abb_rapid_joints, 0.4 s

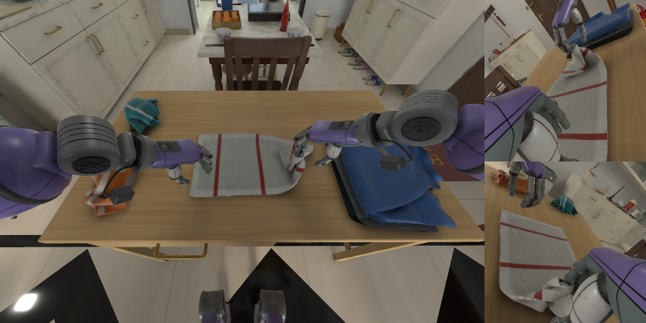R joints 103 75 -82 125 81 -43 -4, 452 -182 853, 6 5 -100, 60 80 8, 41, tips 15 22 124, 21 77 125, 4 80 125, -13 77 122. L joints 83 68 -66 136 62 -49 12, 407 119 840, 7 -7 -100, -57 82 -9, 44, tips 15 -18 124, 21 -76 125, 4 -76 126, -12 -77 122. Torso joints 346. Base. Head 0 54. Camera 182 0 1215, 58 0 -81, 0 -100 0
T_ROB_R: MoveAbsJ [102.7,74.5,-82.2,124.6,81.2,-42.6,-3.8], vmax, fine, tool0;
T_ROB_R: g_MoveTo 41.1;
T_ROB_R: Set_thumb [15.1,22.4,124.0];
T_ROB_R: Set_index [20.9,77.2,125.5];
T_ROB_R: Set_middle [3.6,79.8,125.5];
T_ROB_R: Set_ring [-13.0,76.6,122.0];
T_ROB_L: MoveAbsJ [82.7,68.5,-65.6,135.7,62.2,-49.2,12.1], vmax, fine, tool0;
T_ROB_L: g_MoveTo 43.6;
T_ROB_L: Set_thumb [14.5,-17.7,124.5];
T_ROB_L: Set_index [21.1,-76.3,125.2];
T_ROB_L: Set_middle [4.0,-76.3,125.5];
T_ROB_L: Set_ring [-12.5,-76.8,121.7];
Set_torso [346.0];
Set_base [0.0,0.0,0.0];
Set_head [0.0,54.5];

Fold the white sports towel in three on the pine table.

T_ROB_R: MoveAbsJ [107.5,52.2,-81.0,107.5,88.7,-52.1,-14.2], vmax, fine, tool0;
T_ROB_R: g_MoveTo 45.2;
T_ROB_R: Set_thumb [15.2,17.2,124.2];
T_ROB_R: Set_index [20.9,77.2,125.2];
T_ROB_R: Set_middle [4.1,76.6,125.5];
T_ROB_R: Set_ring [-12.5,77.6,122.0];
T_ROB_L: MoveAbsJ [88.7,65.0,-65.9,128.2,79.5,-54.2,-8.1], vmax, fine, tool0;
T_ROB_L: g_MoveTo 45.5;
T_ROB_L: Set_thumb [14.7,-17.2,124.5];
T_ROB_L: Set_index [21.0,-76.5,125.2];
T_ROB_L: Set_middle [4.0,-76.7,125.5];
T_ROB_L: Set_ring [-12.4,-77.2,121.7];
Set_base [0.0,-0.1,0.0];
